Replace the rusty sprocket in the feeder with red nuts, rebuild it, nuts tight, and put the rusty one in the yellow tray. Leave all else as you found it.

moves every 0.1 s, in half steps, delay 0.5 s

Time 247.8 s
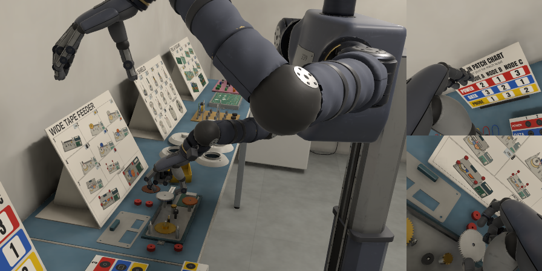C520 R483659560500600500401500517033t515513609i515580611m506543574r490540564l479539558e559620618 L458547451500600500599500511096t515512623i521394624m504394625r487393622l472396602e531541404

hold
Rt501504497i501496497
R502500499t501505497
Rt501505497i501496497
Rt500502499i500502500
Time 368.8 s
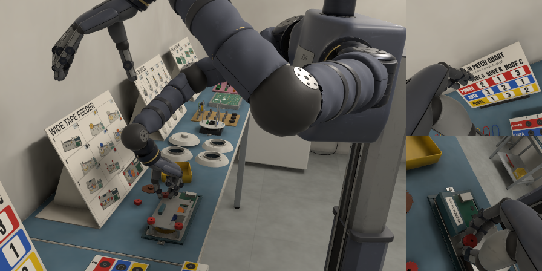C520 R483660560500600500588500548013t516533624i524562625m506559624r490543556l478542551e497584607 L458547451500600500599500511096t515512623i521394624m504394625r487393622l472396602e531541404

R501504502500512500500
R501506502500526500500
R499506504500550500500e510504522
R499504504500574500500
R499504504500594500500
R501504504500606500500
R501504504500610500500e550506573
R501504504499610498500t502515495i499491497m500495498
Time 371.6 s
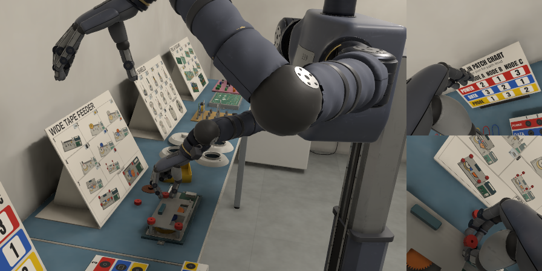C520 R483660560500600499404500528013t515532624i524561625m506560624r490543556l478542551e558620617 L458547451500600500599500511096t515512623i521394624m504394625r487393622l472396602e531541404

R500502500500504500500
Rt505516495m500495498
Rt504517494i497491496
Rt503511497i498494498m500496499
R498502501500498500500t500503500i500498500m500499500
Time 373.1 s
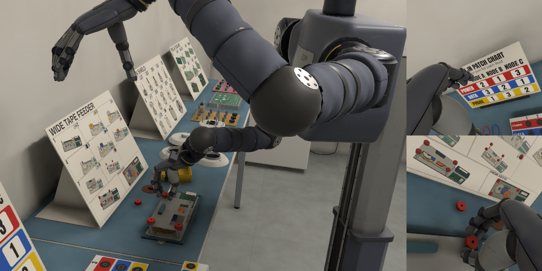C520 R483660560500600500409500542022t517529624i524566625m506565624r490543556l478542551e558623611 L458547450500600500599500511096t515512623i521394624m504394625r487393622l472396602e531541404

R501502502498396499500
R502500501498406499500t499500500i500495499
R501498504498414501500t500501500e426426523
R499498502498418501500t501501500e419430508
R495498504500424500500m500501500r500499501l500499501
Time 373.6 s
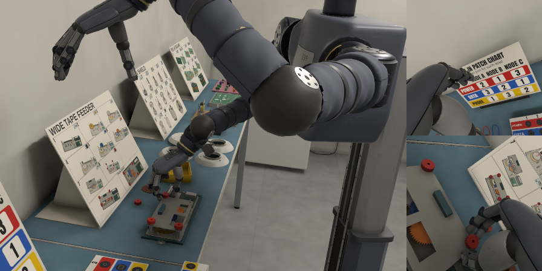C520 R483660560500600501416501446026t516526624i524570626m506565624r490543556l478542551e547602640 L458547451500600500599500511096t515512623i521394624m504394625r487393622l472396602e531541404

R494498502499424498500i500501500
R499498498498414499500i500502500r500499502l500500503
R499498498498404501500m500501500r500497503l501499504
R499498498500398500500m500501501r500498506e437506441
R499498498500394500500t499500501m500501501r500499504l501498505
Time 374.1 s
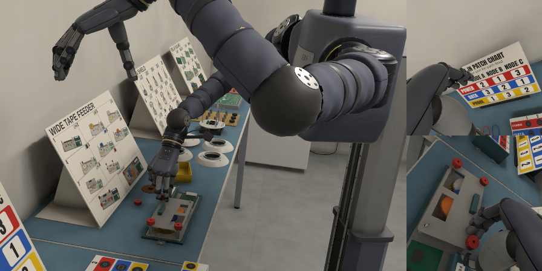C520 R483661561500600501482501402024t515526624i524565625m506565624r490543556l478542551e527584645 L458547450500600500599500511096t515512623i521394624m504394625r487393622l472396602e531541404

R498498499500394500500r500500503l501498503
R498500499502394499500r500500502l500499503
R498500501502392501500r500500502e443492423
R500500500502392501500r500500502
R500500500502394501500r500500502
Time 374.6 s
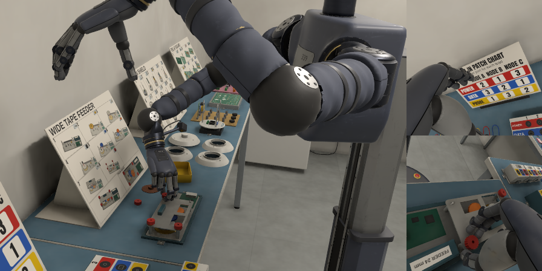C520 R483660560500600499566500425025t516526624i524567625m506567625r490540562l478540556e513586632 L458547451500600500599500511096t515512623i521394624m504394625r487393622l472396602e531541404

R500500500502394499500
R498500501502424499500r500500502
R498500501
R498500501501494502500
R501500502
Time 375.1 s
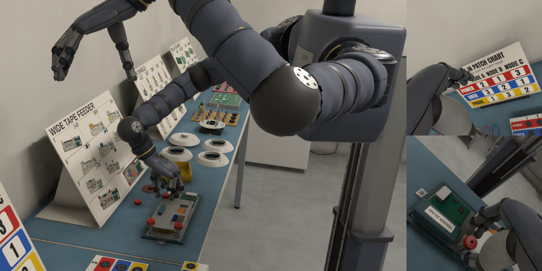C520 R483660560500600499599500516026t515526625i524567625m506567625r491540565l478539559e499585612 L458547450500600500599500511096t515512623i521394624m504394625r487393622l472396602e531541404

hold
Rt500503500m500498500
Rt500507500i499497501m500495500
R500500500500502500500m500495500
R500500500500510500500i500496500m500495500
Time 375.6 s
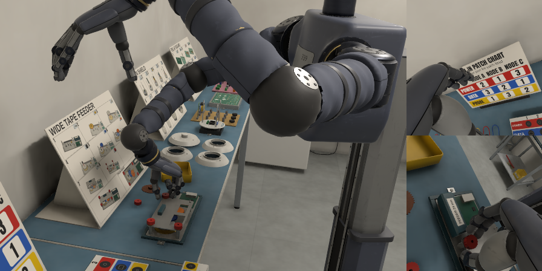C520 R483660560500600500588500548026t515526625i524567625m506567625r491540566l478539559e497584607 L458547451500600500599500511096t515512623i521394624m504394625r487393622l472396602e531541404

R501500502500520500500t500503499i500499500m500499500
R501500502500542500500t501509497i500497499m500496498r500500498l501500499e507500519
R500502500500568500500t502514495i499495498m500495497r500500497l501500497
R501500502500588500500
R501500502500602500500t503514495i499495498m499493497r500500497
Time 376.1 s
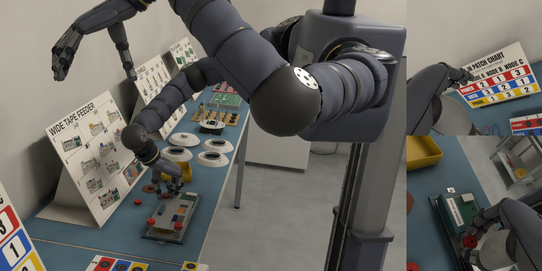C520 R483660560500600500589500545017t515531625i523564626m506563626r491540566l478539559e497584608 L458547450500600500599500511096t515512623i521394624m504394625r487393622l472396602e531541404

R502500501498608501500t503519494i499492498m499491497r500500497l501500498e546504574
R502498501498610501500t503520493i499491497m499490496l501501498
R502498501500610500500r499500497l500501498
R502500501500608500500r499500497l500500498
R502500499499604502500m500491496l500500498e561486570
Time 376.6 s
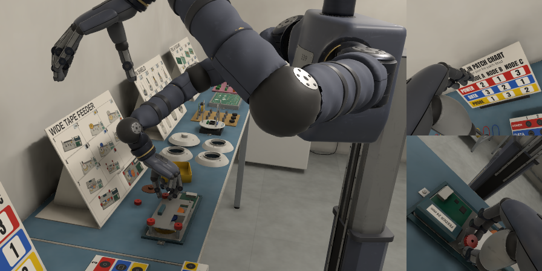C520 R482660560500600501598500480014t514533624i524563625m506562625r491540563l479539556e503586618 L457547450500600500599500511096t515512623i521394624m504394625r487393622l472396602e531541404

R502498499499600502500t504518494i498493498r500501497l500501498
R502500501498594501500
R502500499498588501500e557508534
R503500497500582500500m500492497r500501499l500501499e568534518
R501500498501578502500e568546506
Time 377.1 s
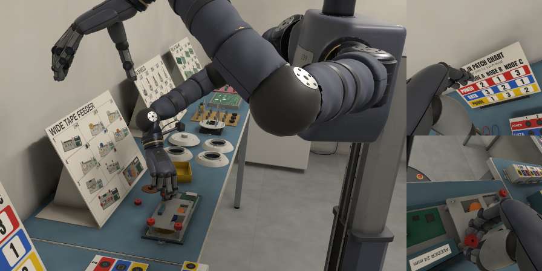C520 R483661561500600501534501406013t514534624i524562625m506561625r490540559l479540553e519585638 L458547451500600500599500511096t515512623i521394624m504394625r487393622l472396602e531541404

R501500498501576502500
R501500498501578502500t503517495r500501499
R501500498501588502500t503516495
R499500498501602502500r500502499
R499500498501610502500t503515495i499493498m500493497
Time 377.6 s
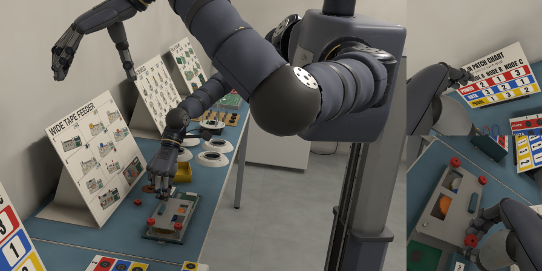C520 R483661561501600500454501411013t515534624i524562625m506562625r490541557l478542551e535589646 L457547451500600500599500511096t515512623i521394624m504394625r487393622l472396602e531541404

R499500498502610501500i499494498m500494497
R498500499502610499500t503514495
R498500499502612499500e518570366
R498500499502612499500
R498498499504608499500t503517494i499493498m500493497
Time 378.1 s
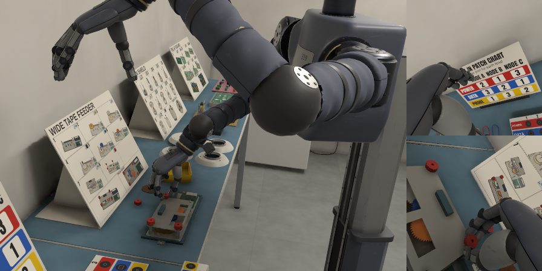C520 R483661560500600499402500479014t515533624i524562625m506561625r490543556l478542551e552609634 L458547451500600500599500511096t515512623i521394624m504394625r487393622l472396602e531541404

R500498500504572499500t503520493i498492498m500492497
R500498500502530499500t503521493
Rt503519494
Rt503513496i499494498m500494498
Rt503511497i499495498m500495498
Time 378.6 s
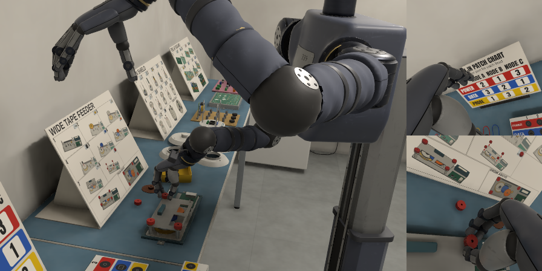C520 R483661560500600499432501573014t515533624i524562625m506561624r490543556l478542551e557626598 L458547450500600500599500511096t515512623i521394624m504394625r487393622l472396602e531541404

R500500500502498499500t501505499i500498499m500498499
R500500500502494499500t499500500i500501500m500501500
R500500500500480500500t499499500i500502501m500502500
R500500500498464501500t500498499i500503500m500503499e502492549
R501500502500442500500t500496500i500504500m500504500
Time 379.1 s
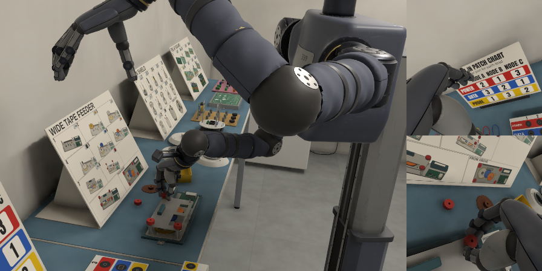C520 R483660560500600500442500581014t515533624i523562625m507562625r490543556l478542551e557627593 L458547451500600500599500511096t515512623i521394624m504394625r487393622l472396602e531541404

R501500502500420500500t500497500i500502500
R502500501500406500500t500498500m500501500e497456619
R502500501498398501500t500498500r500499502l500500502
R500500500498394499500r500497503l500500503
R500500500499392498500m500501501r500497503l500499503
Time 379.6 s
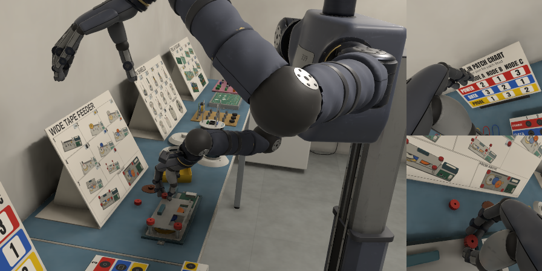C520 R483660560500600500422500562021t514530624i523566625m507565625r490543556l478542551e557625603 L458547450500600500599500511096t515512623i521394624m504394625r487393622l472396602e531541404

R500500500500392500500t500499500r500498503
R500500500498394499500l500500502
R502500501498402499500l500500501
R504498499498412499500i501496499r500500501e425422530
R509500495497416497500i501494498r500501501e418426513
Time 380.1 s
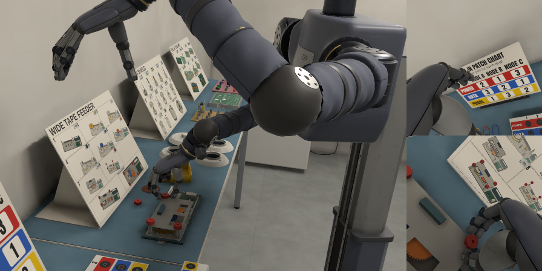C520 R483661560500600501404501471024t514527624i523567626m507567625r490541559l478541554e551608634 L458547451500600500599500511096t515512623i521394624m504394625r487393622l472396602e531541404

R513500494497418497500i503493498l501499501e424442497
R519502495499420496500i504492498r500501501
R524504495501414496500i504491498
R530506496502402493500i504491499
R535508498502390493500i505491499
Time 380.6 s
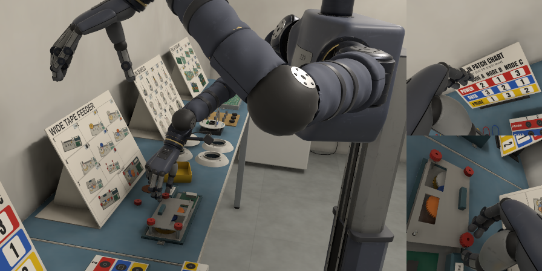C520 R480660561499600501461500408028t514527624i520572626m507568626r490540561l478541555e531586646 L457548451500600500599500511096t515512623i521394624m504394625r487393622l472396602e531541404

R508498500499390498500i501498500m500501500r500500501l500499501
R499500498501390498500i500502501e433504423
R493500496502390499500i499505501r500500502l500500502
R495498495502392499500l500500502
R499498498502392499500r499500502
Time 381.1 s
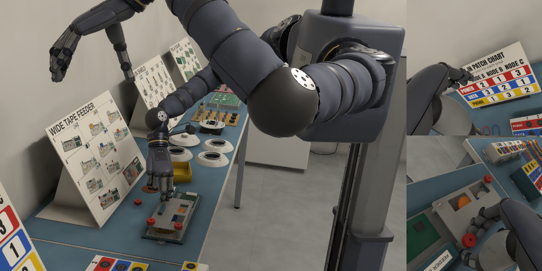C520 R483661561499600500543500410023t514527624i524563624m506567625r490541562l479540556e517584637 L458547450500600500599500511096t515512623i521394624m504394625r487393622l472396602e531541404

R502498499502392499500e457488429
R502498499502392499500i500501500r500499501
R498498499502414499500r500499501
R497500497502456499500l501500501
Rr500500501
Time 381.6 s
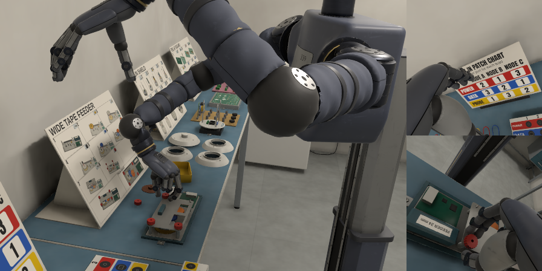C520 R483661560500600499599500490025t514527624i524567625m506567625r490541564l478539559e502585617 L457548450500600500599500511096t515512623i521394624m504394625r487393622l472396602e530541404

Rt501500500
hold
hold
Rt500503500i500497500m500497500
R500500500500502500500t500505500i500496500m500496500
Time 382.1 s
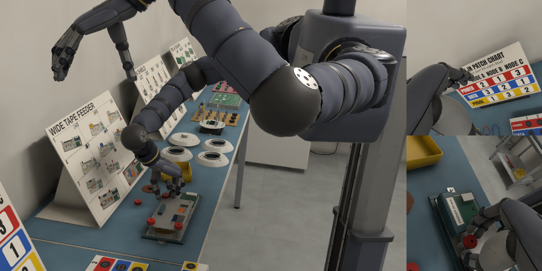C520 R483660560501600500588500548026t514527624i524567625m506567625r490540566l479539559e496583607 L457547450500600500599500511096t515512623i521394624m504394625r487393622l472396602e531541404

R500500500500512500500i500496500m500496500
R501500502500528500500t500504500i500496500m500496500
R501500502500550500500t500501500i500499500m500499500
R501500502500572500500t501509497i499496498m500496498r500500498l500500498e519504538
R500500500498592501500t502517494i499493497m500493496r500500497
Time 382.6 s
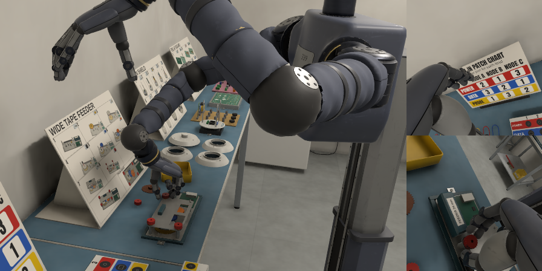C520 R483660560500600500588500547021t515529624i524565625m506565625r490540566l479539560e496583607 L458547450500600500599500511096t515512623i521394624m504394625r487393622l472396602e531541404

R500500500498604501500t503520493i499492497m499491496l500500497
R502498501500608500500i499491498r500500497e548504576
R502498501500610500500t502515495i499492498m499493498r500500497l501501497
R502498501500610500500t503517494m500493497
R502500499498608501500t503518493i498491497m500492497r500500497l501501498e563490576
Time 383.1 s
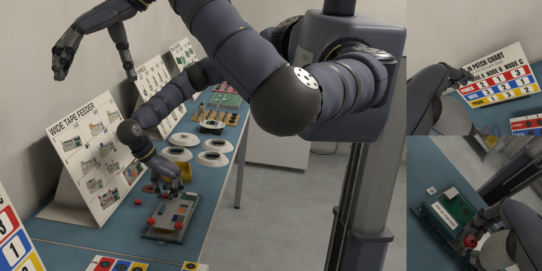C520 R482661560500600500600500494014t515533624i524563625m506562624r490540564l479539558e501585615 L457547450500600500599500511096t515512623i521394624m504394625r487393622l472396602e531541404

R502500499499602502500t504519493i498490497m500491497l500500498
R504498499501594502500r500501497l500500498
R502500499500588500500t503517494i498491497m500493497l500500498
R504500499498582501500t503519493i498490497m500492496r500501498l500501498e554510528
R503500497498578501500t503517494i498491497m500493497e567538516
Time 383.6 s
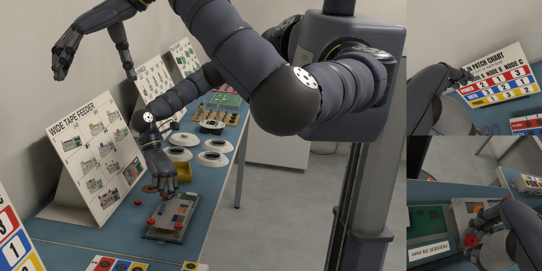C520 R483661561501600501545500411013t514534623i524562625m506561624r490540561l479540555e516585636 L458547451500600500599500511096t515512623i521394624m504394625r487393622l472396602e531541404

R503500495500580500500t503514496i499493498m500495498r499501499e581564500
R503500497500584500500t504517495i499492498m500494498l500501499e587578484
R503500497500592500500t504519493i498491497m500493497
R501500498502600499500m500492497r500501499
R501500496502608501500t504517494m500493497
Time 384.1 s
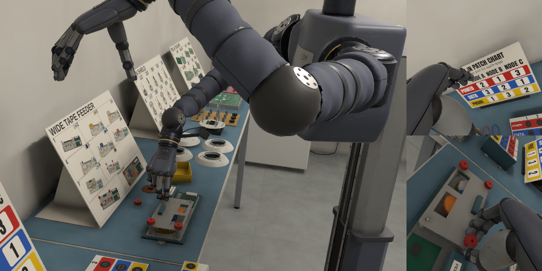C520 R483661561500600500465500406013t514533624i524561625m506560624r490541557l479541552e531586646 L457547451500600500599500511096t515512623i521394624m504394625r487393622l472396602e531541404

R499500498502612501500i499492497r500501499
R499500498502612499500
R499500498502612499500t503516494
R499500498502612499500t503517494e511556356
R499500498501610498500t503518494e487536366
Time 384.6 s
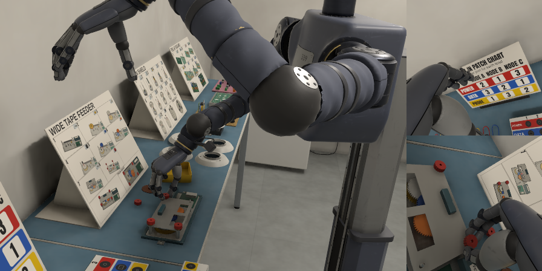C520 R483661560500600499405500468013t514533624i523562625m506561625r490542556l478542551e553608635 L458547451500600500599500511096t515512623i521394624m504394625r487393622l472396602e531541404

R499500498501592498500t503519493i498491497m500493497
R499498498504550499500t503520493e481508439
R500498500504516499500
R500500500t504518494
R500498500499500498500
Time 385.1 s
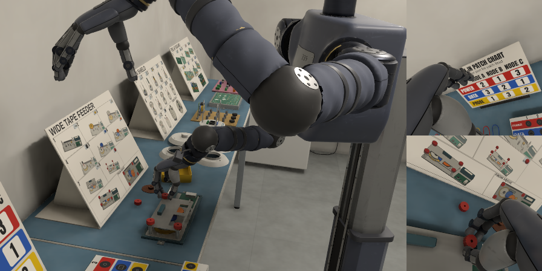C520 R483661560499600499425501566013t515533624i524561625m506560624r490543556l478542551e560626600 L458547450500600500599500511096t515512623i521394624m504394625r487393622l472396602e530541404

Rt504520493
hold
Rt502512496i499494498m500496498
R500500500500498500500t500502500i500499500m500499500
R500500500500490500500t500499500i500501500m500501500
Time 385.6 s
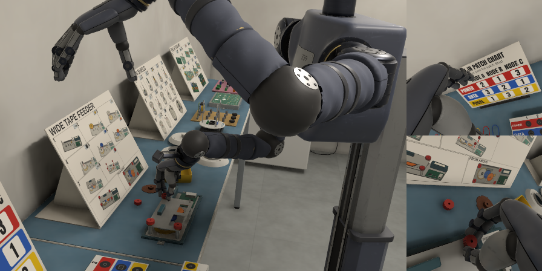C520 R483661560499600500442500581013t515533624i524561625m507560624r490543556l478542551e558627592 L458547450500600500599500511096t515512623i521394624m504394625r487393622l472396602e531541404

R500500500500472500500t500498500i500503500m500503500
R500500500500452500500t500497500i500504500m500504500
R500500500500430500500e504480588
R502500501500412500500t500498500i500501500m500502500
R502500501499400498500t500498500i500501500m500502500r500498503l500499501
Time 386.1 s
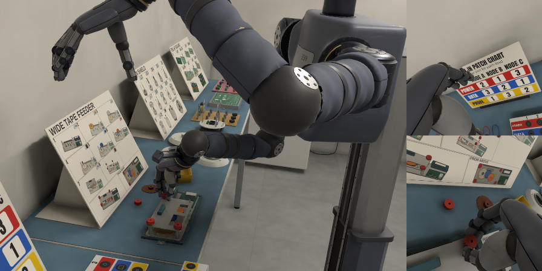C520 R483660560500600500439500579016t515531624i524562625m507561625r490543556l478542551e558627593 L458547450500600500599500511096t515512623i521394624m504394625r487393622l472396602e531541404

R502500501499394498500t500498500m500502500r500498506l501498505e474434630
R500500500498394501500r500500505l500498504
R500500500498394499500r500500503l501498506
R500500500498392499500r500500502
R501500502498396499500r500500502l501499503
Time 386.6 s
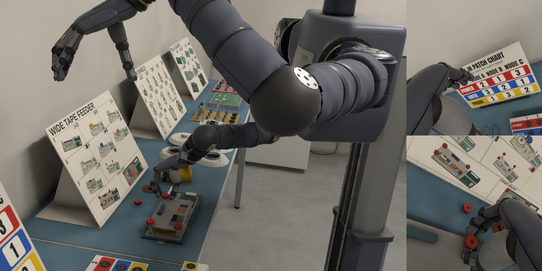C520 R483661560500600501402500521023t515528624i524566625m507565625r490542556l478542551e558620617 L458547450500600500599500511096t515512623i521394624m504394625r487393622l472396602e531541404

R499500504498408499500i500501500m500501500r500500502l500500502
R497500503498416501500r500500502e423428522
R496500501498420501500r500500502e419432506
R497500503499422498500
R497500503499420498500r500499501
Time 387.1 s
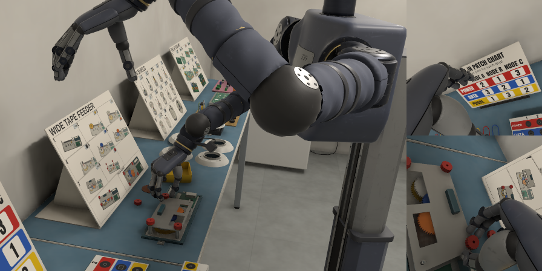C520 R484661560500600501430501429025t515527624i524567625m507567625r490541563l479539558e543597643 L458547451500600500599500511096t515512623i521394624m504394625r487393622l472396602e531541404

R500500500499410498500r500499501
R499498498500402500500
R499498498500398500500e437508439
R498500499500394500500
R498500499500392500500
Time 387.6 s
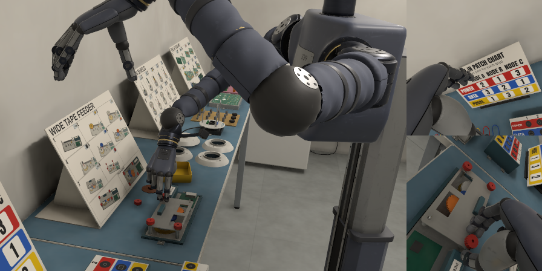C520 R483661561500600500499500400026t515527624i524567625m507568625r490541565l478539559e525584643 L457547450500600500599500511096t515512623i521394624m504394625r487393622l472396602e531541404

R499500498500394500500
R499500498502394499500e445492424
R499500498502392501500
R498500501502392501500
R500500500502398501500
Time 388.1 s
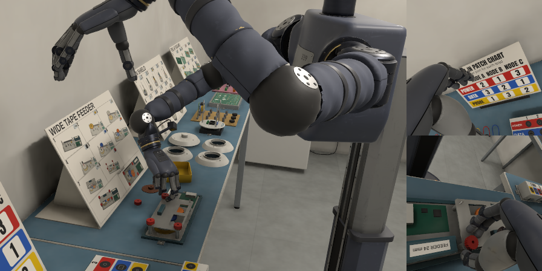C520 R483661560500600499582500443026t515527624i524567625m507568625r490540566l478539559e509587627 L457547451500600500599500511096t515512623i521394624m504394625r487393622l472396602e531541404

R499498498502434501500
hold
R499500502500496500500
R499502502
hold
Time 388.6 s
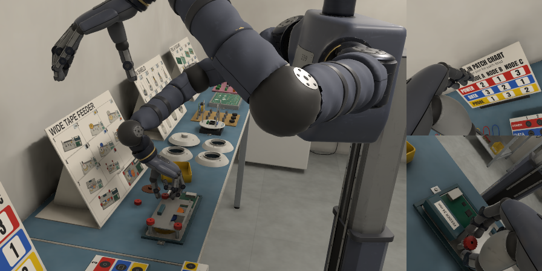C520 R483660560500600500592500538026t515527624i524567625m507568625r490540566l478539559e498584609 L457547450500600500599500511096t515512623i521394624m504394625r487393622l472396602e531541404

Rt500503500i500498500m500497500
R502500499t500505500i500496500m500496500
R502500499500504500500m500496500
R501500502500512500500t500504500i500496500m500496500
R501500502500524500500t500499500i500496500m500496500e503496510
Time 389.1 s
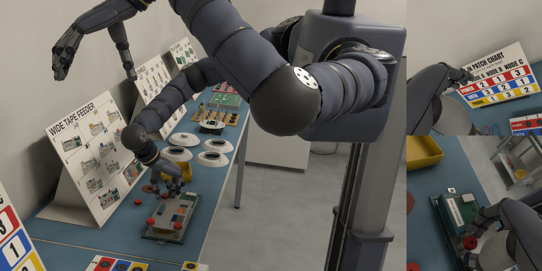C520 R483660560500600500588500548026t515527624i524567625m507568625r490540566l478539559e497584607 L457547451500600500599500511096t515512623i521394624m504394625r487393622l472396602e531541404

R501500502500548500500t500504499i499499500m500499500
R501500502500572500500t501512496i499497498m499497498r500500498l501500498
R501500502500590500500t502520493i499494497m499493496r500500497
R501500502500602500500t503520493i499493497m499492496l501501497
R502500501498608501500i499492498r500500497e546504574
